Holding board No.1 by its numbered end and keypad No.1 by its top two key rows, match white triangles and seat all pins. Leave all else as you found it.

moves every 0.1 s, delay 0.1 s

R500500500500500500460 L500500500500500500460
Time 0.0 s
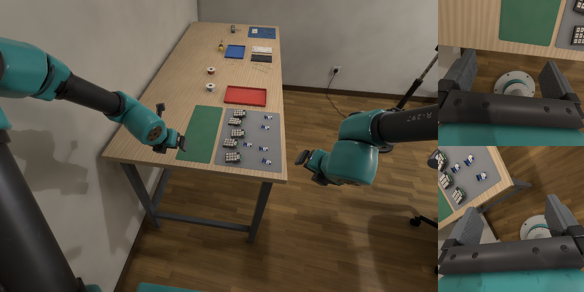C547 R573631349504583556585527455094 L460643384515588545598493480094

R498501503500498499460 L503500502502502500460
R496503508501494497460 L506501505504505500460
R492506517502488498460 L513502510509510497460
R487509525504481500460 L520503514514515492500
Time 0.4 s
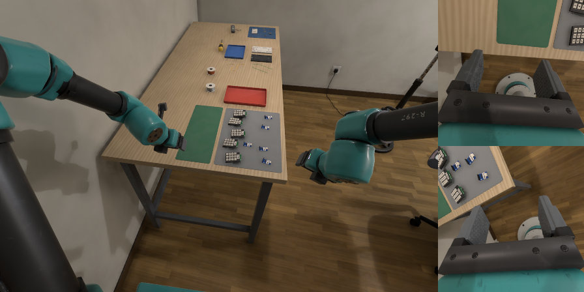C547 R571632353500582557590525464066 L463643386521584550596493472068

R486510527505478502468 L522503515514517492500
R487508523505480503500 L518503513511515495500
R489507521504482504500 L517502511508514497500
R488507523505481503500 L518503511507515497500
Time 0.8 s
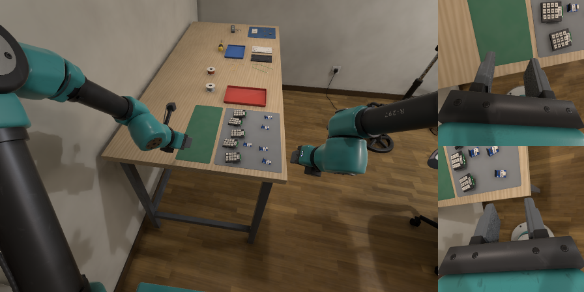C547 R566636362481578560595530491035 L471644392538573556587492451046

R486509528506478501500 L523504515508520494500
R483511532507474500500 L525506517509524491500
R482512534508472501500 L527506518508526491500
R482511533508471502500 L526505519507527493500
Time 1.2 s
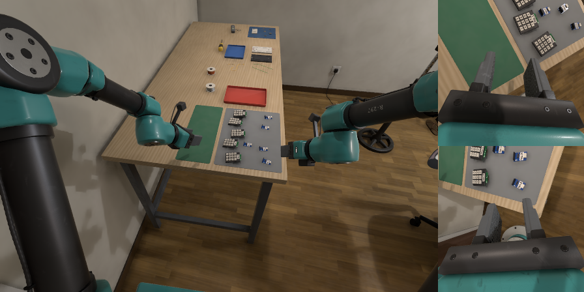C547 R560641375459572555591531528034 L481646398562561548566491426046

R482512533509470502500 L527506519506529494500
R481512532509470501500 L527506518505530496500
R482512531509471500500 L527506518504530499500
R482512531509471500500 L526507518503530502500
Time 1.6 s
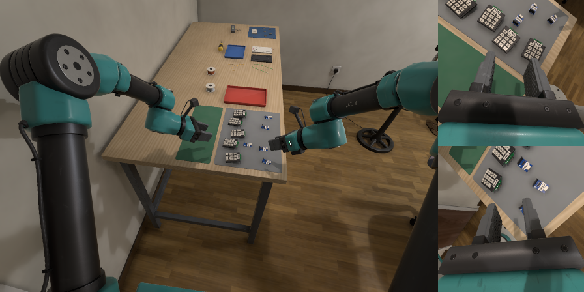C547 R551646389435565540568526569034 L493649406583553520527495404046

R482513532509470500500 L526508518502529505500
R483513531510471498500 L523506516502524508500
R484513528511475494500 L517505511503516508500
R486511524511481493500 L511503506503508506500
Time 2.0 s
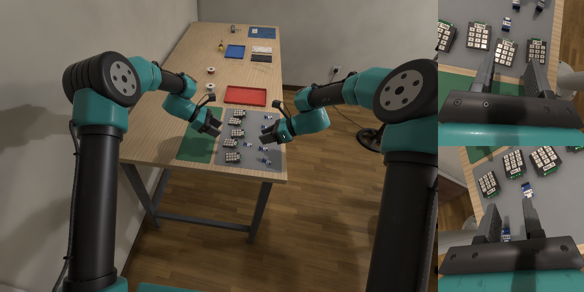C547 R544652403424562516531513594034 L504652413580559488487498401046

R489508518508488494500 L505501503502503503500
R493505511506494496500 L501500501501500501500
R497501505503498498500
L500500500
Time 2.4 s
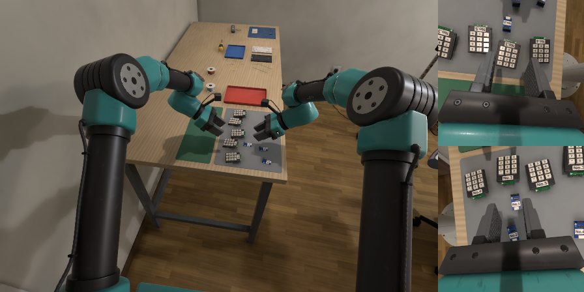C547 R540655410426567511515500599034 L506652415576563486482500402046

R500500500
hold
R499502500 L502501500
R497505501 L505505499500501500500
R494511502 L509511498500503500500
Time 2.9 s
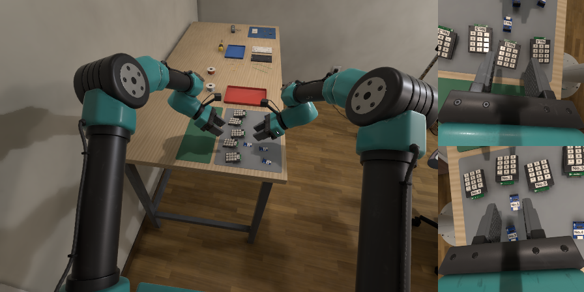C547 R540655410427567511515500599034 L506652415577563487483500402046

R489518502 L515518497500504500500
R487522503500501500500 L519522497501504500500
R489523503 L516523498501503500500
R493519502 L510520498500502500500
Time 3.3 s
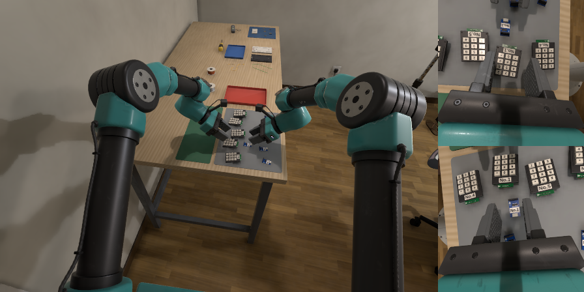C547 R536663411427567511515500599034 L512660413576563483477501403046

R497514501 L505514499
R500507500 L502507500
L500503501
hold
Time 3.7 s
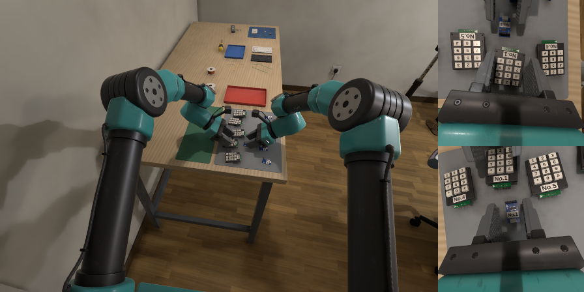C547 R534669411427567512516500599034 L515666413575563481475500403046

hold
R500501500 L500501500
R499502501500499500500 L501503500500501500500
R500503501 L501505500
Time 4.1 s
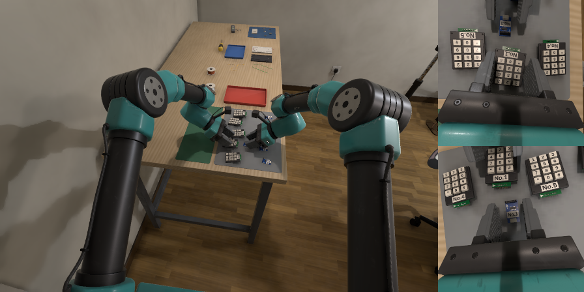C547 R534669411427567512516500599034 L515667413575563481475501403046

R500504500 L500505500
hold
R500502500500500500466 L500502500500500500460
L500502500500500500460
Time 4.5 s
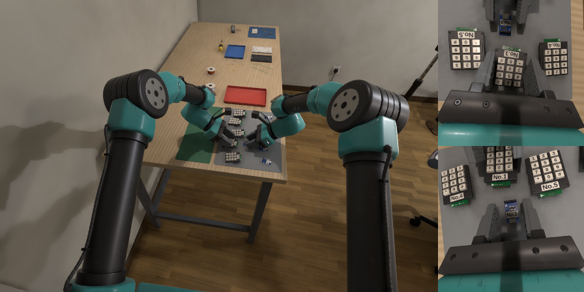C547 R534670412426567511515500599034 L515668413575563481475500403046

L500502500500500500460
L500502500
hold
hold
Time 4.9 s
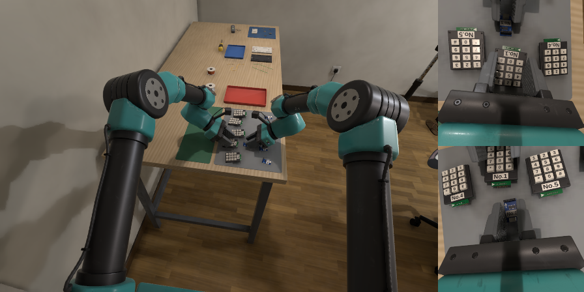C547 R534670411426567511515501599019 L515668413575563481475500403039

R499501500500500499500
R499500500500498495500 L500500500500499500500
R498497499500496490500 L500498500500497498500
R498496497499495486500 L501495498499492494500
R498496497499494483500 L501494496498487490500
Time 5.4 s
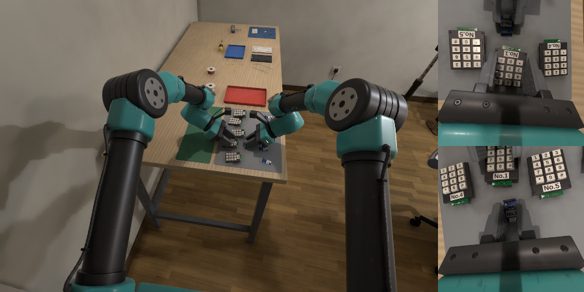C547 R534670411431572508512500599019 L515667413576562482477500403039

R499500498499495486500 L502496495498487490500
R499502499499497492500 L501499496499490493500
L501500498500495496500
hold
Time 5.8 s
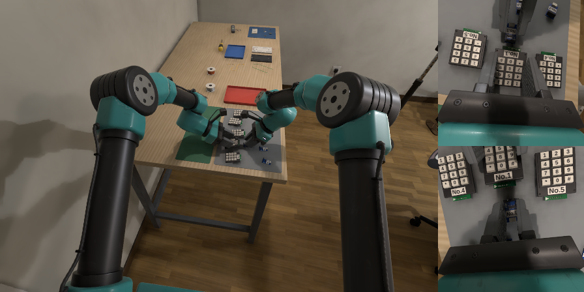C547 R533669410446584503505500600019 L516666411586551495495500400039

hold
hold
L504499500500498500500
L508498500500497500500
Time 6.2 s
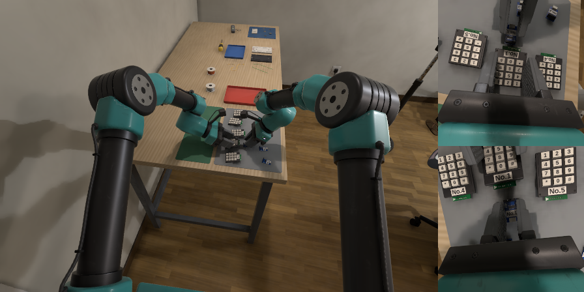C547 R533669410446584502504500600019 L517666411586550498497500400039

L509498499
L507499500
L504500500
L502501500
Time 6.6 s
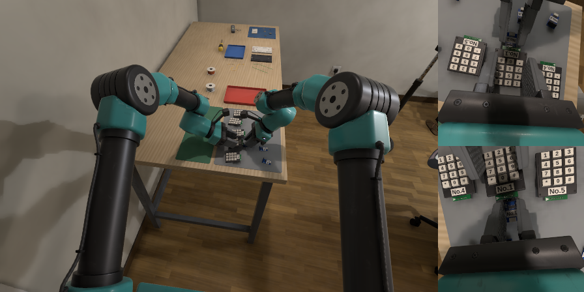C547 R533669410446584502504500600019 L520665411586550499498500400039

hold
hold
hold
L500500501501500501500
L500500501501500502500
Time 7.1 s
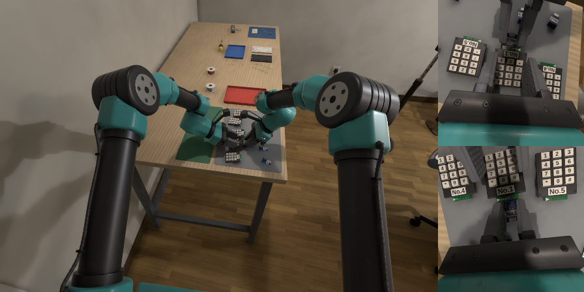C547 R533669410446584502504500600019 L520666411586550499498501400039

L500500501
L500501500
hold
L500501500
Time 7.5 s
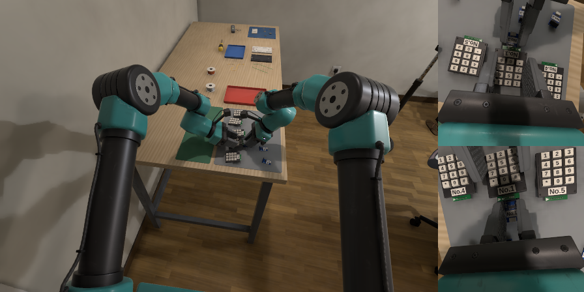C547 R533669410446584502504500600019 L520666411586552499498501400039

hold
hold
R500500500500500498500 L500502500
R500500500500500497500 L501504500
R499499499500500497500 L502506500
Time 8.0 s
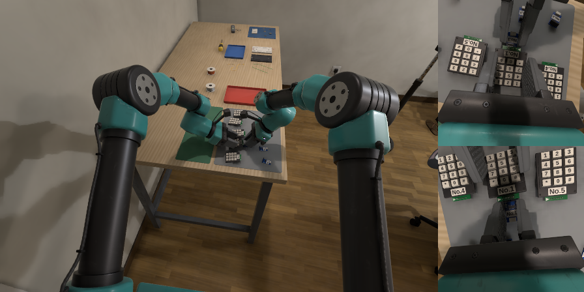C547 R533669410447585502504500600019 L520666411586552499498501400039

R499499500500500498500 L504508499
L506512498501500501500
L507515498
R499501500 L508516497501500502500
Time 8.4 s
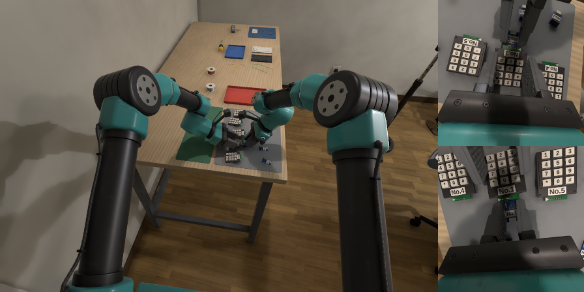C547 R533669410450587502504500600019 L520667411585552499498501400039

R499502500 L509518497500500503500
R500502500500500502500 L509518497500500504500
R500502500500500503500 L509519497501500504500
R500503500500500503500 L509519497501500504500
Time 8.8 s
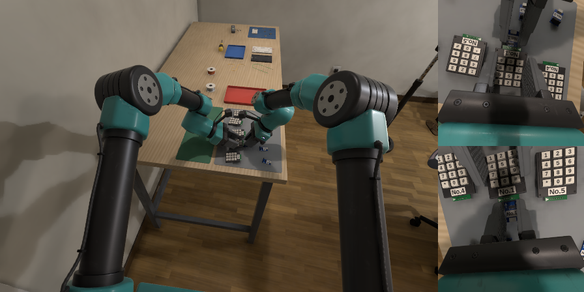C547 R533669410449586502504500600019 L520667411584555499498501400039

R500503500500500503500 L509519497501500503500
R500503500500500503500 L509519497501500503500
R500503500500500503500 L509519497501500503500
hold
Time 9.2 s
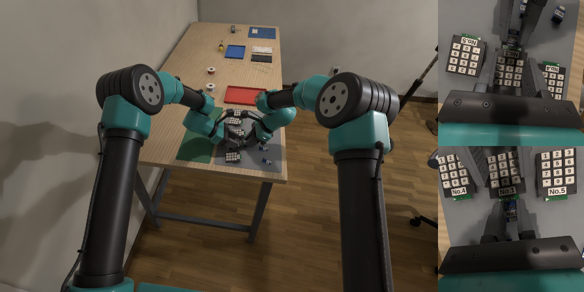C547 R533669410445584502504500600019 L521667411582558498498501400039

hold
R500501500500500497500 L509519497501500501500
R500499500500500495500 L509519497501499502500
hold
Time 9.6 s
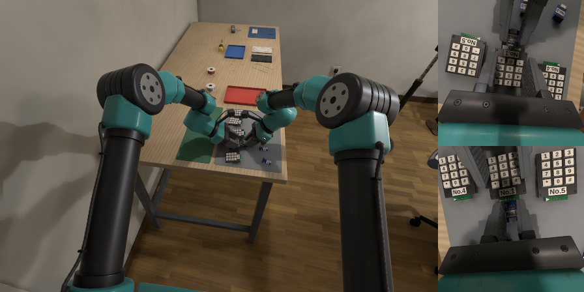C547 R533669410447584502504500600019 L521667411581559498497500400039

R500498500
R500500500 L509519497501500502500
R500501500
R500502500500500502500
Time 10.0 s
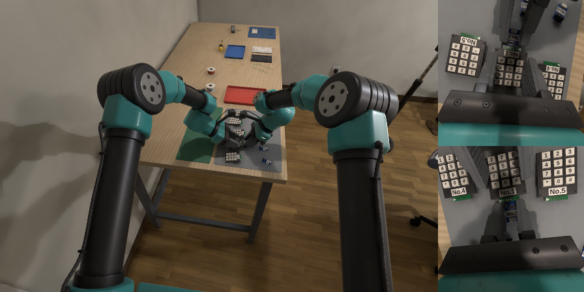C547 R533669410448585502504500600019 L521667411579561498497500400039

R500502500501500503500 L509519497501500502500
R500502500501500504500
R501502500500500504500
R500502500500500503500 L509519497501499501500
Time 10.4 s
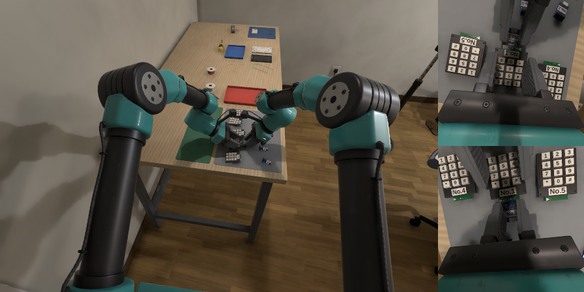C547 R533669410444583503504500600019 L521668411578562498497500400039

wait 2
L507515497
L505511498
L503506499
L501502499
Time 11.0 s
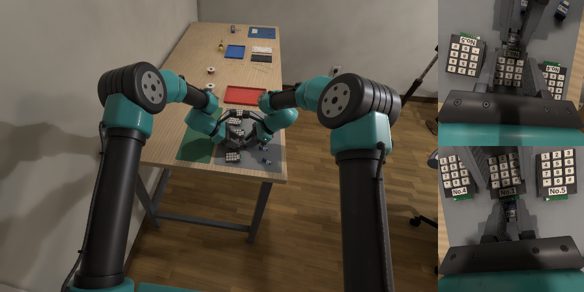C547 R533669410442581503504500600019 L521668411578563498497501400039

L500499499
L500498500
R501501500 L500497500
L500498500
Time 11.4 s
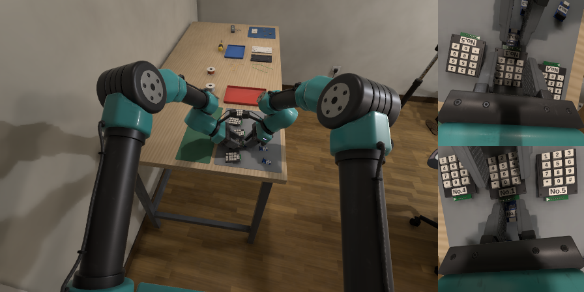C547 R533669410442581502504500600019 L521667411577563499498501400039

hold
R500501501
hold
L499501500
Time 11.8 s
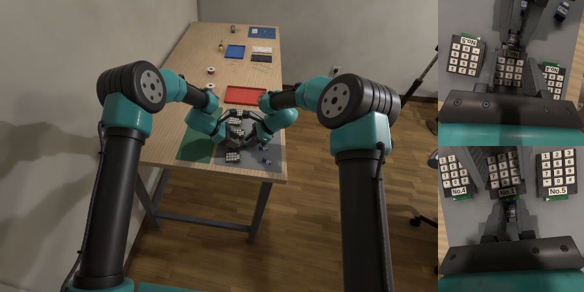C547 R533669410442581502504500600019 L521667411577563499498501400039

L499502500
R500500500
R500500500500500500511 L500502500500500501511
hold
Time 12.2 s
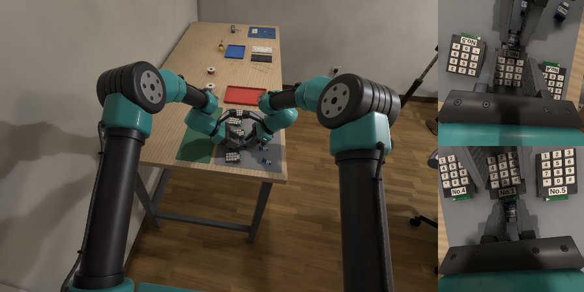C547 R533670410442582502504500600023 L521667411578563499498501400042

hold
L500501499500500500500
hold
R501497500 L499498500
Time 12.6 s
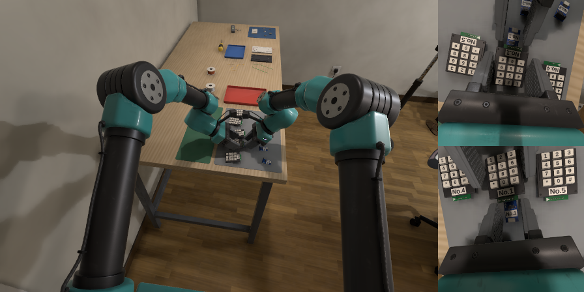C547 R533670410442582502504500600030 L521667411578563499498501400050

R503492500 L497493500
R509481499500500502500 L491481500500500501500
R515471499500500503540 L485471500500500502540
R522462499500500505540 L480463500500500503540
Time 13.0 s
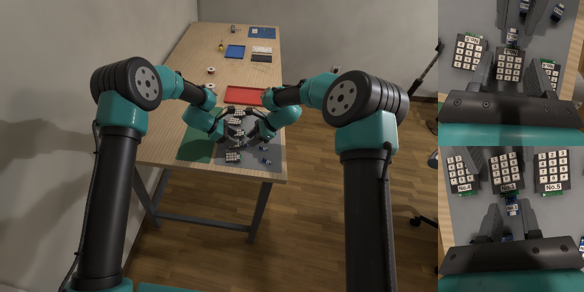C547 R537662410440580503504500600033 L517660411577564499498501400054

R524459499500500506540 L477460500500500503540
R520467499500500505540 L481467500
R514478499500499504540 L487479500500500502500
R507489500500499502534 L494490500
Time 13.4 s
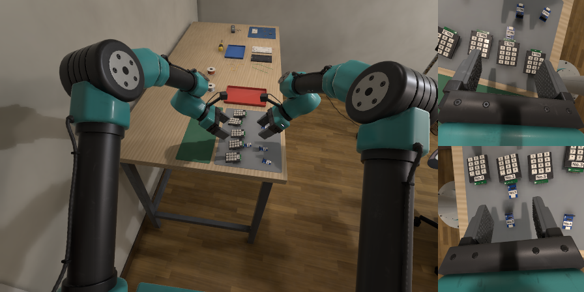C547 R545649410435576503504500600064 L509647411575566500498501400086

hold
hold
hold
hold
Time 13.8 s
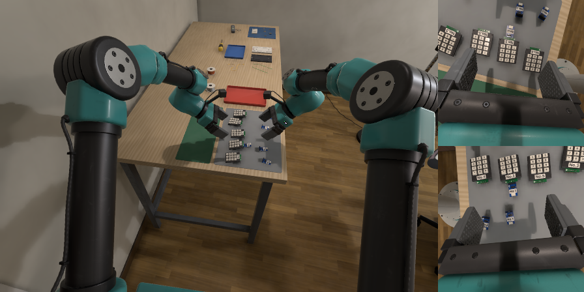C547 R546647410434575502504500600094 L509645411574567500498501400094

hold
hold
hold
hold
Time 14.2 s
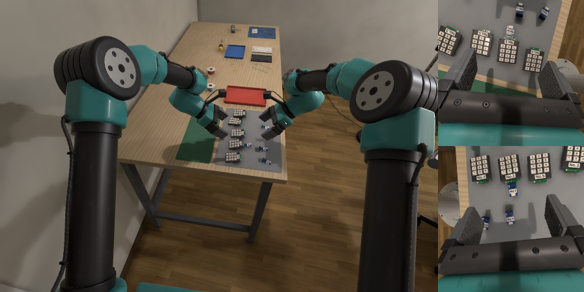C547 R546647410434575502504500600094 L509645411574567500498501400094

hold
hold
hold
hold
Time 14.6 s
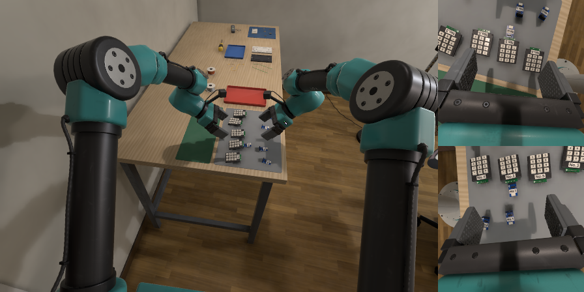C547 R546647410434575502504500600094 L509645411574567500498501400094

done
